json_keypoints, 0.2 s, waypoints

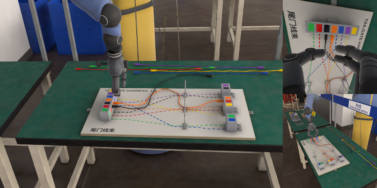R 587 -638 131, -11 8 -99, -70 70 14, 24, tips 0 -24 159, 15 23 160, -15 23 160. Base. Camera 1666 -1317 882, -68 51 -52, 62 78 -6
{"arm": {"points": [600.4, -648.0, 249.7, 602.4, -653.4, 127.8, 571.1, -622.5, 134.0], "thumb": [0.0, -24.0, 158.6], "index": [15.2, 22.8, 159.8], "middle": [-15.2, 23.0, 160.4]}, "base": [0.0, 0.0, 0.000]}

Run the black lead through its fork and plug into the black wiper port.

{"arm": {"points": [603.0, -564.7, 259.0, 603.8, -568.9, 137.0, 572.9, -537.8, 143.8], "thumb": [0.0, -25.3, 158.9], "index": [15.2, 22.7, 159.9], "middle": [-15.2, 23.1, 160.0]}, "base": [0.0, 0.0, 0.001]}
